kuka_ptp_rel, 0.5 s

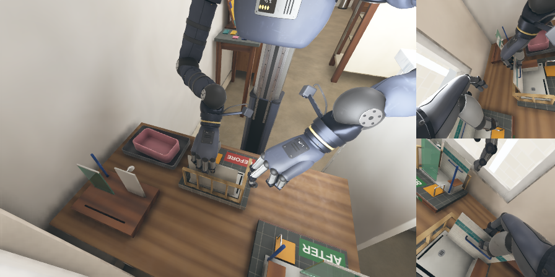R joints 15 15 -46 104 0 -69 36, 479 -21 982, 5 4 -100, 96 26 6, 0, tips 16 38 125, 22 54 126, 4 52 125, -12 50 122, -27 50 109. L joints 89 52 -115 111 64 -31 25, 498 150 1089, -1 0 -100, -68 73 0, 75, tips 15 -2 124, 24 -92 125, 7 -91 126, -10 -41 66, -21 -39 59. Torso joints 924. Base. Camera 784 135 1487, -60 -33 -73, -47 88 -1

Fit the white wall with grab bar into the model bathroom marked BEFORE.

R: PTP_REL {A1 0.83, A2 -0.19, A3 0.46, A4 2.45, A5 0.79, A6 -3.15, A7 -0.54}
R: GRIP(10.8)
R: SET_thumb({thumb_x 1.0, thumb_y -22.2, thumb_z 5.6})
R: SET_index({index_x 1.0, index_y 17.1, index_z 3.6})
R: SET_middle({middle_x 0.4, middle_y 10.3, middle_z 1.8})
R: SET_ring({ring_x 0.0, ring_y 8.0, ring_z 1.0})
R: SET_little({little_x 0.1, little_y 8.2, little_z -0.7})
